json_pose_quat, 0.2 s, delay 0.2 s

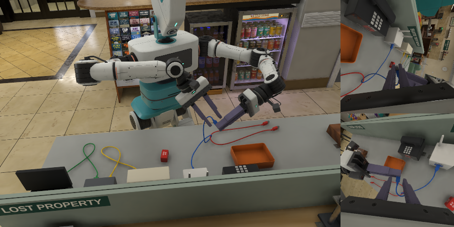R 508 -34 196, 35 45 -82, -10 -86 -51, 39. L 538 -24 177, -13 -84 -52, 21 -54 82, 11. Base. Camera 1081 -514 762, -72 37 -59, 48 87 -5
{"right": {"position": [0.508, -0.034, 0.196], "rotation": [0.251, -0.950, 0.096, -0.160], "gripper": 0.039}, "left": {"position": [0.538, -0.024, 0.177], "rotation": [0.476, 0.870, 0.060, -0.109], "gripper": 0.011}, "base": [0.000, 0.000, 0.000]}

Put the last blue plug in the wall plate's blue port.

{"right": {"position": [0.512, -0.029, 0.186], "rotation": [0.250, -0.950, 0.095, -0.162]}, "left": {"gripper": 0.000}}
